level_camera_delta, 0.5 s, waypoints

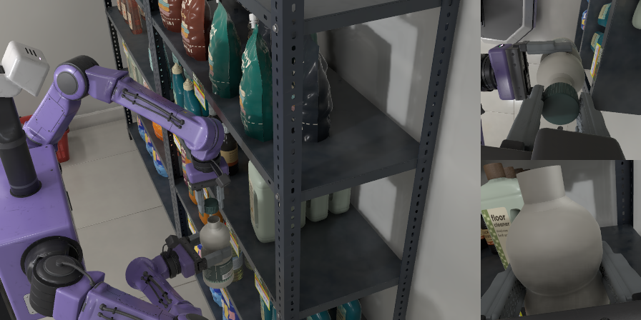R -107 1070 1139, 86 1 52, 52 0 -86, 73. L -118 943 1144, 0 100 1, 95 0 31, 38. Camera 1213, -3 58 82, 100 5 0

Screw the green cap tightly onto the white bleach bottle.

R499499501500500500495 L503501491499497499495
